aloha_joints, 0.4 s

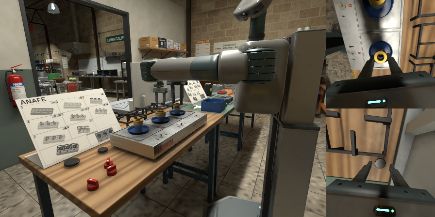R joints 91 46 -107 51 -79 77 -71, 728 -540 39, 0 0 -100, 96 -27 0, 67. L joints 89 -6 -83 94 89 -97 1, 470 -177 144, 0 0 -100, 99 -16 -1, 46. Torso joints 655. Base. Camera 166 920 375, 34 -91 -23, -94 -34 -3
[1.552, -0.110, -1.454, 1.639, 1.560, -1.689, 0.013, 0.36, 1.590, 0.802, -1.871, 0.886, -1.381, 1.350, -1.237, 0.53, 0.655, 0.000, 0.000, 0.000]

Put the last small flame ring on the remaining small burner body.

[1.529, -0.109, -1.473, 1.640, 1.535, -1.674, 0.011, 0.28, 1.590, 0.803, -1.871, 0.887, -1.381, 1.350, -1.236, 0.53, 0.655, 0.000, 0.000, 0.000]
